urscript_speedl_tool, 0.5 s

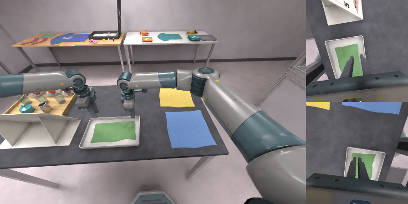R -125 567 436, 0 100 0, 6 0 -100, 8. L -354 553 436, 0 100 0, -6 0 100, 26. Base. Camera 679, 0 71 70, 100 0 0

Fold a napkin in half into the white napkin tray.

speedl(in_tool([-0.017, 0.072, 0.081, 0.00, 0.00, 0.00]), a=5) # right
rq_move(244) # right
speedl(in_tool([0.000, 0.000, 0.000, 0.00, 0.00, 0.00]), a=5) # left
rq_move(203) # left
set_base([0.000, 0.000, 0.000])
